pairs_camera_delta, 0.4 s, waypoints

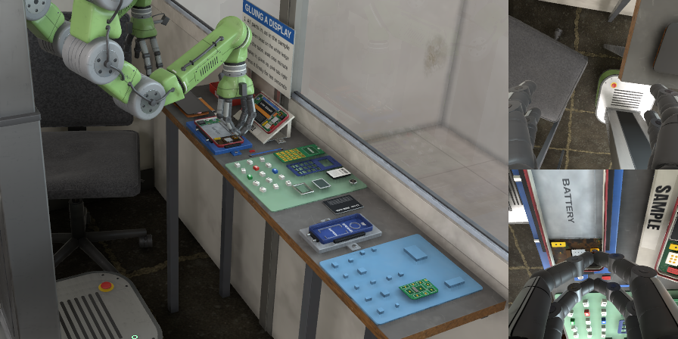R -46 -107 2032, 3 93 37, 88 -20 43, 0, tips 18 -6 146, 18 7 147, -18 6 146, -18 -5 146. L -336 -320 2317, -5 87 49, 57 43 -70, 126, tips 18 74 147, 18 -74 147, -18 -74 147, -18 74 147. Base. Camera 961, 5 -87 -49

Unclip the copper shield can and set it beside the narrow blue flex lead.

R: position x=+62 y=+20 z=-16 thumb thumb_x=+0 thumb_y=+9 thumb_z=-5 index index_x=+0 index_y=-15 index_z=-7 middle middle_x=+0 middle_y=-14 middle_z=-7 ring ring_x=+0 ring_y=+13 ring_z=-6 | L: position x=+0 y=+0 z=+0 | base forward=+0 left=+0 turn_left=+0.0
